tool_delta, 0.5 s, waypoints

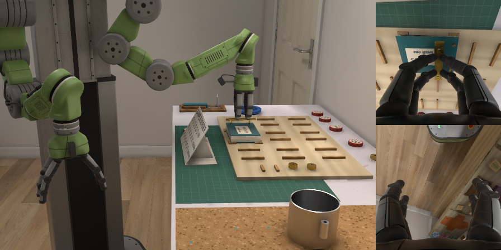R -286 460 907, 0 100 0, 88 0 47, 126, tips 18 -74 147, 18 74 147, -18 74 147, -18 -74 147. L 194 407 1372, 0 100 -1, -3 1 100, 2, tips 18 8 147, 18 -10 147, -18 -10 147, -18 11 147. Base. Camera 490, 0 31 95, 100 0 0

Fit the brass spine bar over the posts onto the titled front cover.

R500500500500500500500 L503515505499500500498t500493497i500512495m500513495r500487495 B500500500
